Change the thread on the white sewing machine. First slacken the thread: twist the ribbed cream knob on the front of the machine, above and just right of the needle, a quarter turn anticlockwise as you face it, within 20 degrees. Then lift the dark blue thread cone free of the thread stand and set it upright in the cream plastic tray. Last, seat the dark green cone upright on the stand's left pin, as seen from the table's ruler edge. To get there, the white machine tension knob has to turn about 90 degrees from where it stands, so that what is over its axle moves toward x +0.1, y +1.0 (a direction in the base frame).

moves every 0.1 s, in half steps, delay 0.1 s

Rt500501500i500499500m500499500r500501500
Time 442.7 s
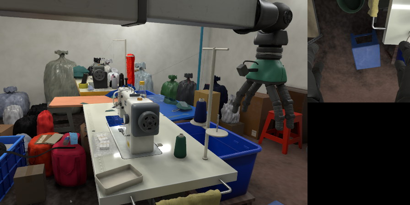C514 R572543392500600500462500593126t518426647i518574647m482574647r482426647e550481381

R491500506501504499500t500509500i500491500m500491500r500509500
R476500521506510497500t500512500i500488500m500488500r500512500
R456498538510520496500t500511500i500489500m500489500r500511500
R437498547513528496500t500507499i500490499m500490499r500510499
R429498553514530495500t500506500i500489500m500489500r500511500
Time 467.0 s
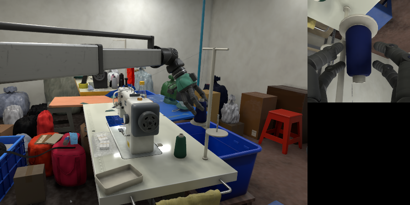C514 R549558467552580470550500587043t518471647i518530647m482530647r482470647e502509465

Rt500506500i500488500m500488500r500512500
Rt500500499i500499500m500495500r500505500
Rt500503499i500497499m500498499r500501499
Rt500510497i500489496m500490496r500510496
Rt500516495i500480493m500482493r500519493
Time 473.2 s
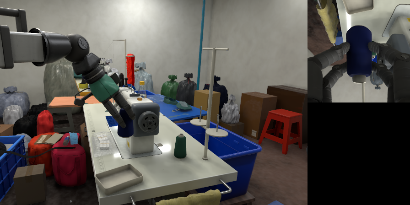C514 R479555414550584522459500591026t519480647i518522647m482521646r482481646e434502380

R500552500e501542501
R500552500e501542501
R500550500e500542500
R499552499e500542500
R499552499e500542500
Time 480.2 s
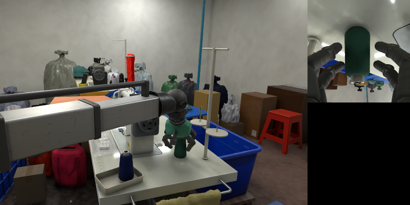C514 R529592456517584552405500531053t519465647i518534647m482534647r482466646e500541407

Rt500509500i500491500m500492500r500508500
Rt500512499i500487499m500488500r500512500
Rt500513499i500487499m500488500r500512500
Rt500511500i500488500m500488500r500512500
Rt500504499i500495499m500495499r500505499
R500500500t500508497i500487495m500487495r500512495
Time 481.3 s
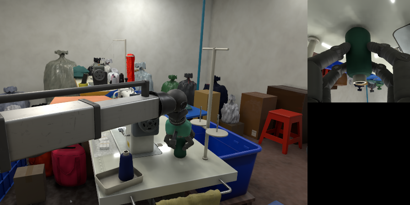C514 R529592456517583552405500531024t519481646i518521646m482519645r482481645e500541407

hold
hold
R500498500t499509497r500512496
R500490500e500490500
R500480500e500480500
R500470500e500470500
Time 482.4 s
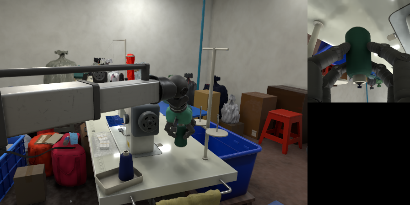C514 R529579456517582554405500531024t519480646i518521646m482519645r482480645e500530406

R499448499e499458499
R500448500e499458499
R500450500e500458500
R500448500e500458497
R500446500e500458497
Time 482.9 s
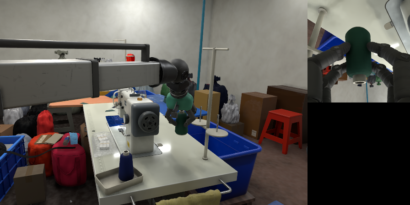C514 R529567456517582554405500531024t519481646i518521646m482519645r482481645e500517406

R501448499e500458497
R500450500e500458500
R500448500e499458499
R500448500e499458499
R499450499e499458499
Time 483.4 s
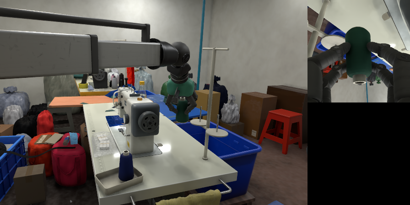C514 R529554456518582554405500531024t519481646i518521646m482519645r482481645e500505406

R499448499e499458499
R500448500e499458499
R500448500e500458500
R500452500e500458500
R500456500e501458504
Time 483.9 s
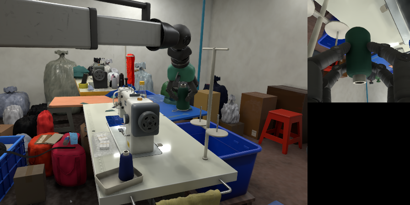C514 R529542456517582554405500531024t519481646i518521646m482519645r482481645e500492406

R500466500e503464506
R500480500e501478504
R500492500
hold
Ri501476489m501483494r501517494
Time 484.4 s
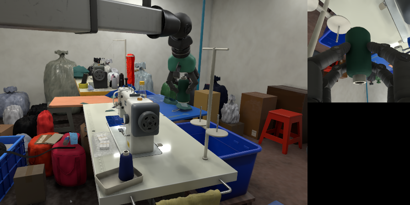C514 R529536456517583552405500531024t519481646i518521646m482519645r482480645e500484407

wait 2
R501500499500508500500
R504500496500518500500
R510500493500528500500
R511502492499534501500
R513502493499536501500
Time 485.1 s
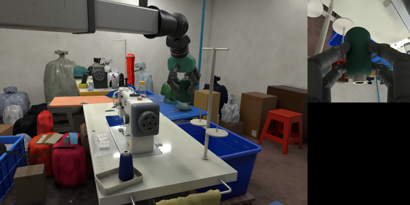C514 R531536454525584549411500546024t519481646i518521646m482519645r482480645e498484407

R517500495500536500500
R520500492500538500500
R516502487499538501500
R510502487499536501500
R509500489500536500500
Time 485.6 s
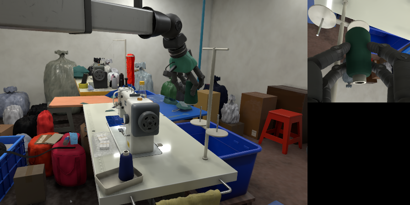C514 R536536452539584537433499574024t519481646i518521646m482519645r482480645e494484411

R506500486500538500500
R499502482499538501500
R489504483500536503500
R486502486501536501500
R483500480500538500500
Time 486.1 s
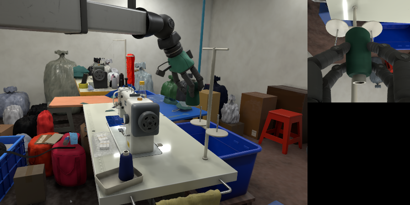C514 R536537447548585521462499593024t519481646i518521646m482519645r482480645e490484416

R480500480500538500500
R472504483500536503500
R469504485500536503500i501476488m501484494r501517494
R472500486500538500500
R473500487500538500500
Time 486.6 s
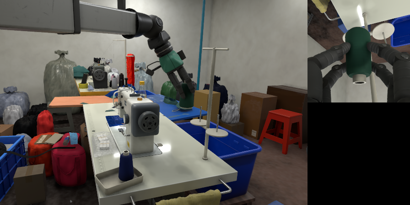C514 R529537442552586503497499600024t519481646i518521646m482519645r482480645e482484420

R476502501501536501500
R483502511501536501500
R498504521500536503500t499514494i501475488m501484494r501517494
R514504534500536503500i501475488m501484494r501517494
R538500550500530500500i501475488m501484494r501517494
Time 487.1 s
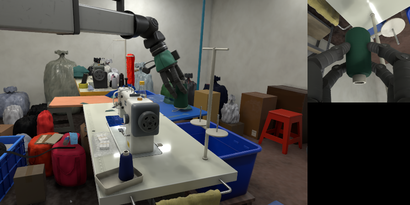C514 R526537443548587486532498595024t519481646i518521646m482519645r482480645e480484431

R554500561500522500500i501475488m501484494r501517494
R564502566501516501500i501475488m501484494r501517494
R567502563501512501500i501475489m501484495r501517495
R562500552500508500500i501475489m501484495r501517495
R552500544500504500500i501475488m501484495r501517494
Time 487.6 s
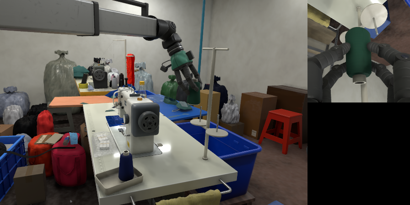C514 R541538460544587477549498587024t519481645i518521646m482519646r482480646e497484452

R542500534501502499500
R531500526
R515500513
R503500503500500500500
hold
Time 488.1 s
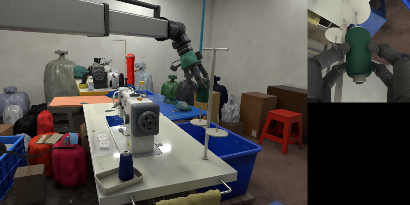C514 R550538467544587477550497586024t519481645i518521646m482519646r482480646e507484461

hold
hold
R500510500e500510500
R500524500e500526500
R500540500e501536499
R500552500e504542499
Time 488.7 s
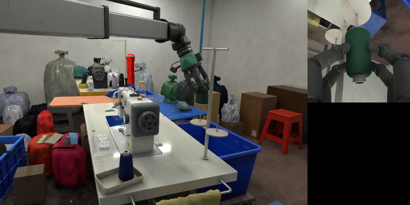C514 R550540467544587477550497586024t519481645i518521646m482519646r482480646e507487461

R500556500e506544497
R500554500e504542499
R500550500e501542499
R500550500e500542500
R500542500e496542501
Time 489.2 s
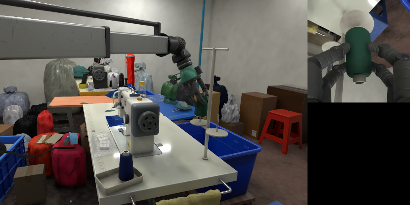C514 R550553467543588478550498586024t519481645i518521646m482519646r482480646e508499461

R500528500e494532503
hold
Rt500513496i500478492m500481492r500519493
hold
hold
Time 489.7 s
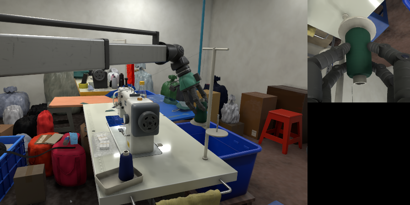C514 R550559466544587477550497586024t518481645i518521646m482519646r482481645e507506461

Rt500507498i500487496m500489497r500511497
Rt500501500i500499500m500499500r500501500
Rt500498500i500501500m500501500r500499500
Rt500497500i500503500m500502500r500497500
Rt500496500i500504500m500503500r500496500
Rt500492500i500508500m500508500r500492500
Rt500486501i500511500m500513500r500486501
Rt500490501m500510500
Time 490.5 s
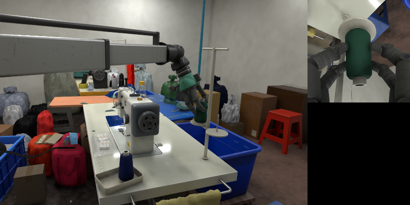C514 R550559467544587477550498586038t519473646i518528646m482526646r482474645e507506461

Rm500506501r500494501
hold
R496498501499500499500
R496492504496500493500
R491482506492502486500
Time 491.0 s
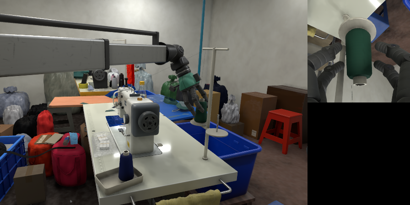C514 R549559467545586476550498586052t519466647i518534646m482535647r482466647e507506461

R484472507486502480500
R476466512483500477500
R470460515482500476500
R467458521483500474500
R464458524485500476500
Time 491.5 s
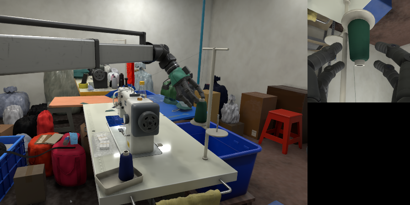C514 R544550470561571465550500586052t519466647i518534646m482535647r482466647e494506469

R460460519485502479500
R466464519487500481500
R473470515490500484500
R480480514494500489500
R484486510496500493500
